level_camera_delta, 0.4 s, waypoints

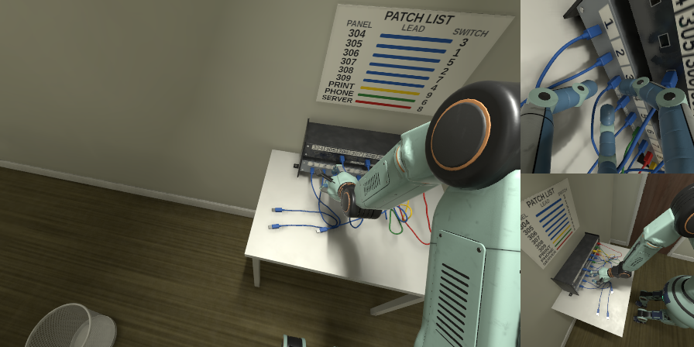R 259 636 475, 5 64 77, 88 -39 27, 28, tips 0 -21 146, 20 12 147, -18 11 147. Base. Camera 758, 0 78 62, 100 0 0

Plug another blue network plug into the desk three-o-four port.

R473493470489443498497t500501500i497499500m500500500 B500500500
